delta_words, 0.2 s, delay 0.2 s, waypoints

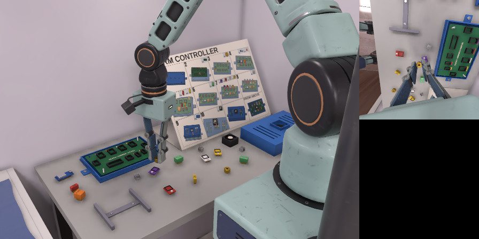R -68 519 826, 0 100 1, -85 0 53, 17. Base. Camera 598, -1 45 89, 100 1 0

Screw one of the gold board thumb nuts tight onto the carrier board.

R left 63 away 3 ccw 38 close 16 B500500500
